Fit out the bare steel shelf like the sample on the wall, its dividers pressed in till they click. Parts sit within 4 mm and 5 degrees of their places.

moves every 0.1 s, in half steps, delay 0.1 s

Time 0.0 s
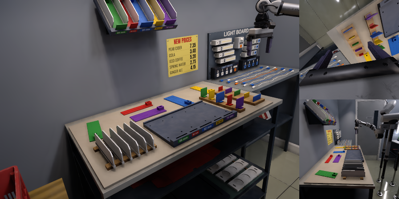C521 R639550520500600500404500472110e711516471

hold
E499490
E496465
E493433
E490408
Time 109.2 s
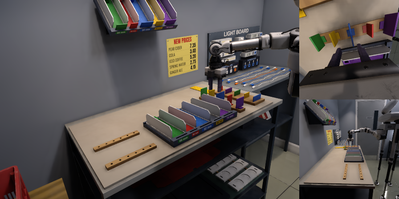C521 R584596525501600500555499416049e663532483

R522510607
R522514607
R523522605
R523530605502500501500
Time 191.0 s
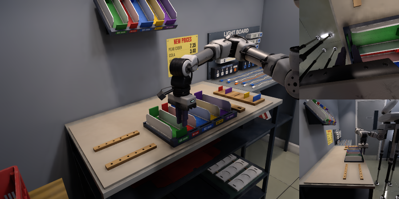C521 R523597431499600501442499582020e593532488

R533488554
R545494576
R554496590
R558498595
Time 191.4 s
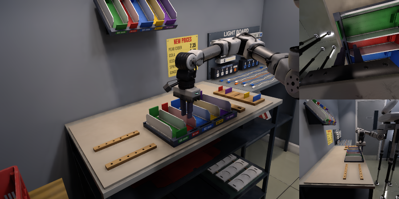C521 R531594444499600500443499582024e605531491

R560500595
R560502595
R558502596
R558502596
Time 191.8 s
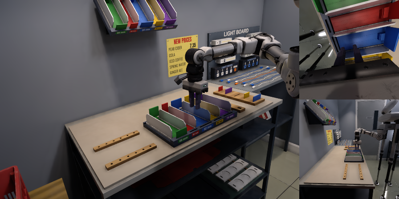C521 R544594465499600500443499582024e628534493

R558504595501502498500
R558504595
R558504596
R558504596
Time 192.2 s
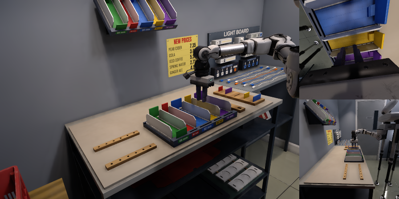C521 R557595486500600500443499582024e645536491

R558504595
R558506595
R559506597
R559506597
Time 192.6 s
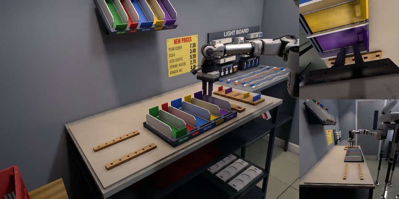C521 R570596506500600500443500582024e657539487

R558506596500502500500
R556508595
R558510596
R558512596
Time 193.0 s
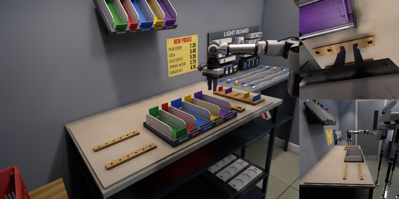C521 R582598527500600500444500583024e662541485

R558514596
R558516595
R558516596
R556514595
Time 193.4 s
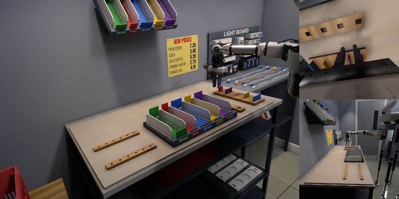C521 R595601548500600499444500583024e662544486

R551514588502502501500
R544514575
R532512555
R518508534
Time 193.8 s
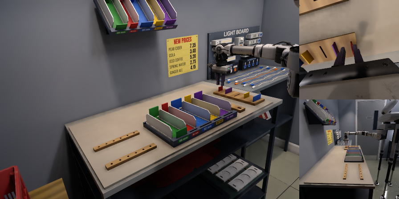C521 R606604565499600499445500583024e656547489

R508504515
R502502505
hold
hold
hold
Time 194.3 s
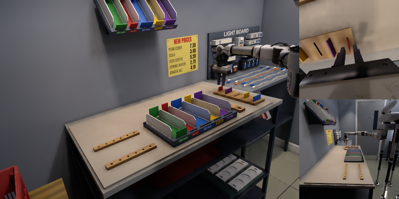C521 R608605568499600500445500583024e653548490

hold
R500522500
R501544498
R501548498498500499500
R500534500
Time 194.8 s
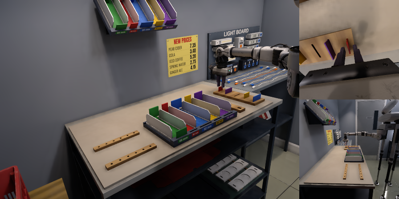C521 R608610568499600500445500583024e654550490

R498518499
R500506500
hold
R500498500500500500476
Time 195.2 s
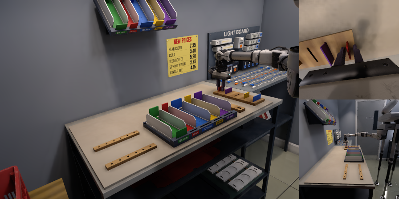C521 R608615568500600499445500583024e653552490

hold
hold
hold
hold
hold
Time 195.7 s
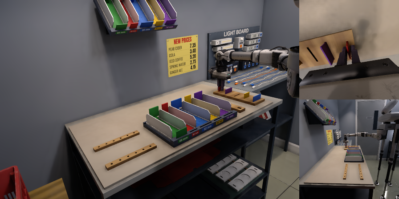C521 R608614568500600500445500583006e653552490

hold
hold
R500474500
R498448499
R493442487
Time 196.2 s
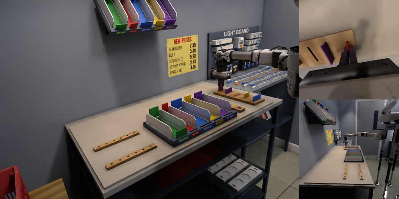C521 R608613568500600499445501583004e653551490

R484452471501500498500
R470462446e531484485
R457466423501500498500
R451470408502500496500
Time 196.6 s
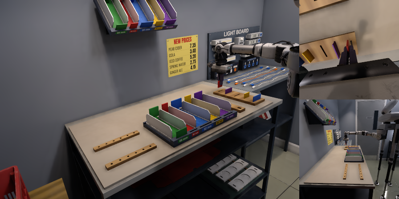C521 R603601560501600501445500583004e659545487

R448472402
R448476402501500498500
R448478402
R446480401499500497500
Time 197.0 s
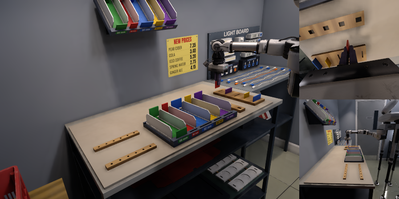C521 R593596542503600503445499583004e663541485

R446482401
R445486403499500497500
R447488404501500498500
R448492402501500498500
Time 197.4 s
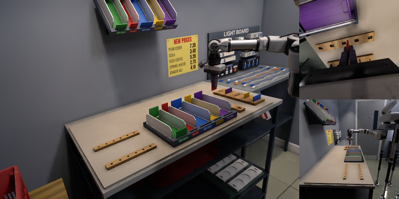C521 R582592521504600503445500583004e663537484

R446494401501500498500
R447494404502500496500
R447494404
R447496404501500498500
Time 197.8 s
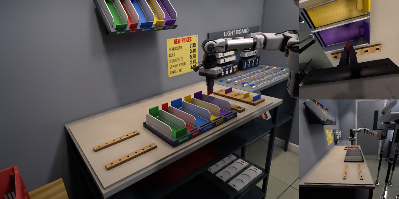C521 R569590497507600505445499583004e654531487

R447496404501500498500
R447498404501500498500e428488516
R447498404501500498500
R447498404499500497500
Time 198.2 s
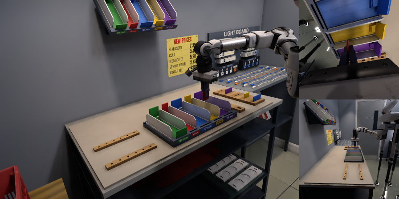C521 R559589479508599506445499583004e643528490

R447498404501500498500
R447502404501500498500
R448504407501500498500
R453506414501500498500
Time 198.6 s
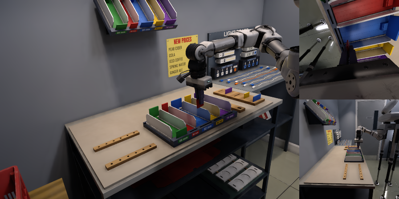C521 R547589458510599508445499583004e623524491

R458508426501500498500
R470514446
R482522466
R492536485
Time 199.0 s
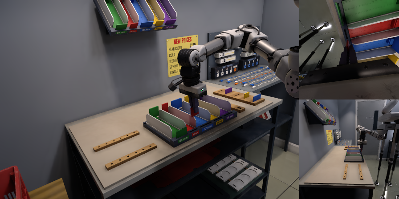C521 R538591442511599509445499583004e605522488

R497546496
R498548499
R500542500
R500524500
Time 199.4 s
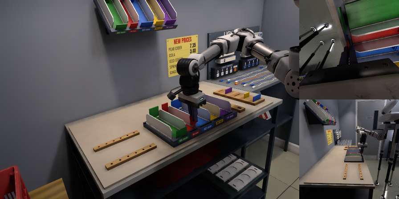C521 R537600440511599508445499583004e601526489

hold
hold
R499500502
R499506502
R499510502
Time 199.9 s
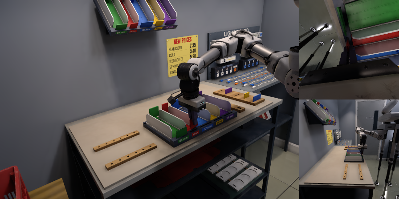C521 R537603440511599508445499583004e601528489

R500510500
R498510499
R498512499
R498512499
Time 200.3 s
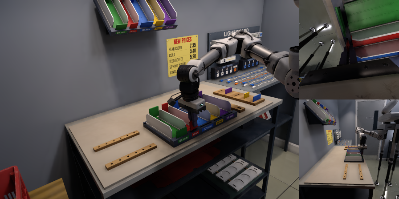C521 R537605440511599508445499583004e600529489

R496508498
R495506497499502502500
R498504499494502508500
R502504501491500513500
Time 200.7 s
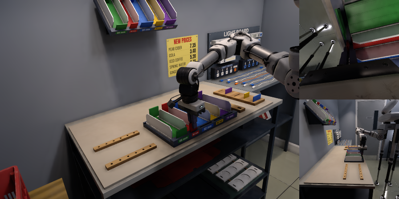C521 R536607440511599508445499584004e599530489

R504506502490498515500
R502510501494496511500
R502512501496496507500
R501512503495496504500
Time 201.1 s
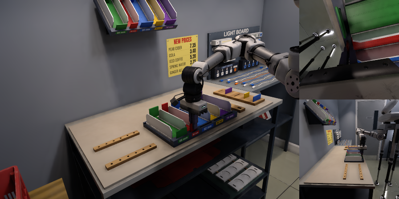C521 R537609440501600502444499583004e608534492

R501508503496496503500
R501504503499498502500
hold
hold
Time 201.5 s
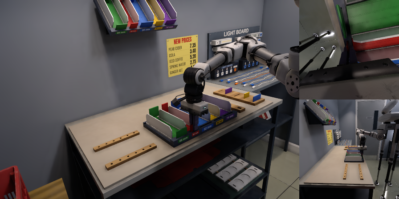C521 R537610440499600500442500582004e609535493

R500500500
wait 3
R499500502500500500510
R499500502500500500505
hold
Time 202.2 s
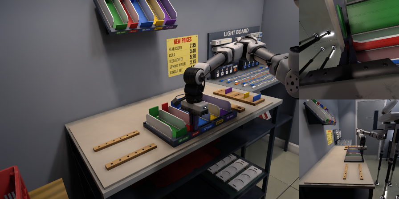C521 R537610440499600500442500582004e609535493

hold
hold
hold
R501500498
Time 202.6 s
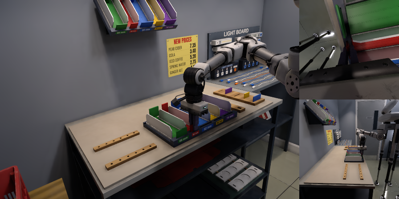C521 R537610440499600500442500582008e609535493

hold
hold
hold
hold
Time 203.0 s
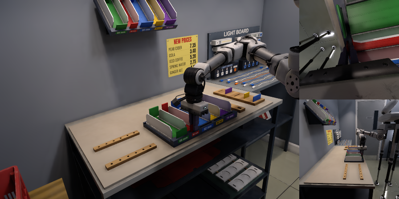C521 R537610440499600500442500582008e609535493

hold
hold
R500488500500500500512
R501474503
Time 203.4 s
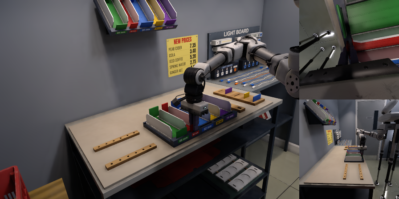C521 R537609440499600500442500582008e609535493

R501462503
R500456500
R499458497
R502464501
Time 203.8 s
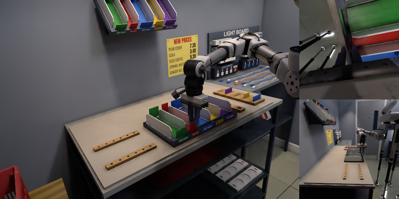C521 R537601440499600500442500582020e611531492

R513472509
R526480519500500500504
R549490535
R569494550
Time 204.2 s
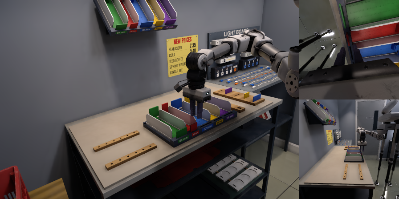C521 R541595443499600500442499582024e615528492

R580498558
R584500563501502498500
R584502563
R585502561
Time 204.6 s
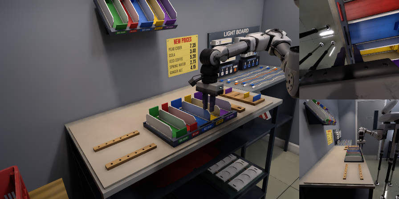C521 R558595456499600500443500582024e639530491

R587504562
R586506564
R584506563
R585506561501502498500
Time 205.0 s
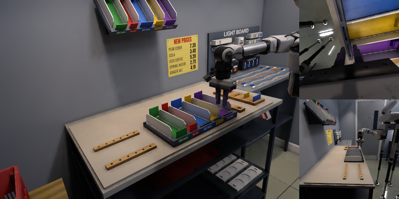C521 R577596469499600500443500582024e664534483

R585506561
R584506563
R584508563
R584510563
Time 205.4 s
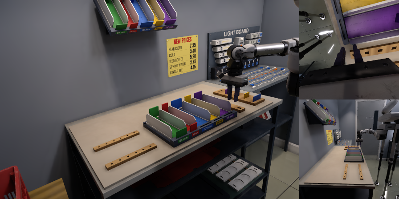C521 R595597483499600500444500583024e683538470

R584510563
R585510561501502498500
R587512562
R584514563
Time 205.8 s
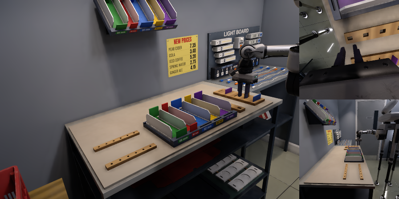C521 R614600496500600500444500583024e695542458

R584514563
R583514562500502500500
R576512557
R567512549
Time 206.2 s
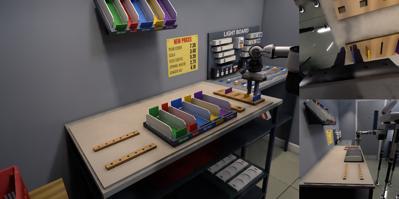C521 R632603509499600500445500583024e700545451

R549510535501500498500
R531508523
R514504512
hold
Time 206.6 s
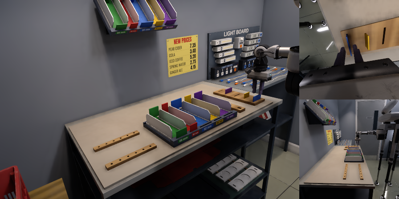C521 R642605516500600500445500583024e701547449

hold
hold
R500524500e498520504
R501546503
R499548502
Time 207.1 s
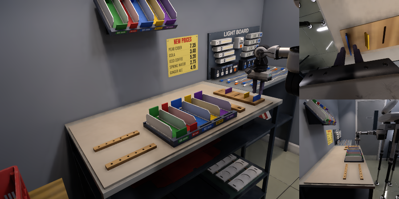C521 R642607516500600500445500583024e701548449

R500534500
R501518498
R500506500
hold
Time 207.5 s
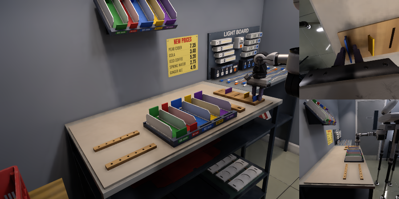C521 R642614517500600500445500583024e701552449

R500500500500500500476
hold
hold
hold
hold
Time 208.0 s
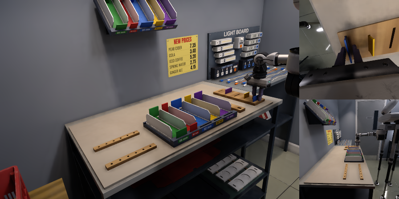C521 R642614517500600500445500583015e701553449

hold
hold
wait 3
R500474500
R498452499
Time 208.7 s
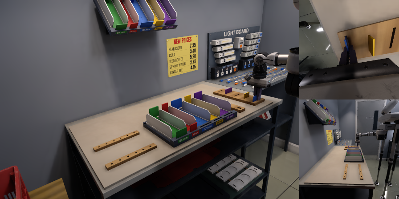C521 R642614516500600500445500583004e701553449

R489448492
R475454482
R454462467501500498500
R435466452
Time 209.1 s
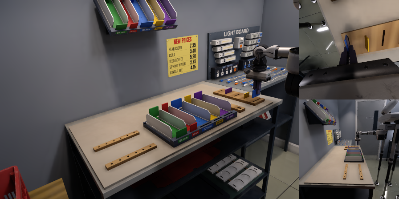C521 R638603514500600500445500584004e701547449

R425470444
R423472441500500500500
R421476440501500498500
R419478439
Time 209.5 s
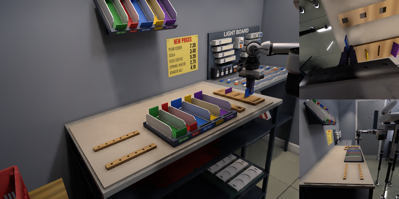C521 R622597502501600501445500584004e698542452

R420480442
R420482442500500500500
R420486442501500498500
R420492442501500498500
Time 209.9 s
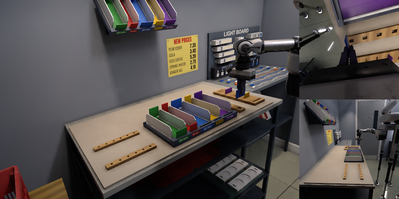C521 R605592489503600502445500584004e691536461

R421494440
R421496440500500500500
R422500443501500498500
R420502442
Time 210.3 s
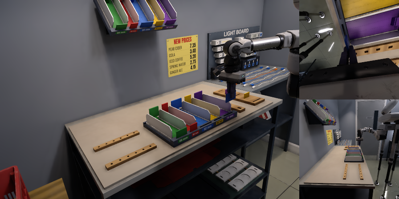C521 R587591476504600503445500584004e677530473

R420504442
R420508442500500500500e399486546
R420514442501500498500e393486543
R422518443e386490535
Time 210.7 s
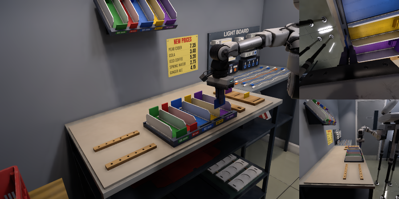C521 R570593464505600504445500584004e657525483

R429522446e391498526
R439530454502500501500
R454540467
R472542480500500500500
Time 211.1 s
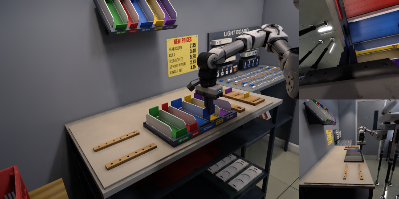C521 R555599453506600505445499584004e633524490

R487528491
hold
hold
hold
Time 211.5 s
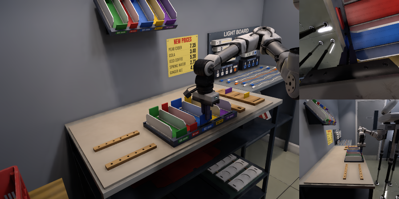C521 R553603451506600505445499584004e626526491

R500502500
R500508500
R499510497500498500500
R499510497
R500510500
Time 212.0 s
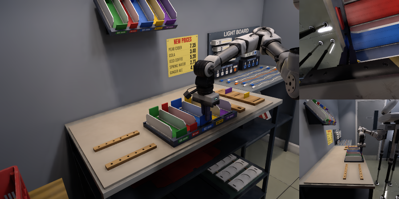C521 R553605451506600505445500583004e626527491

R500510500
R496506498
R495504497498500504500
R498506499496500507500
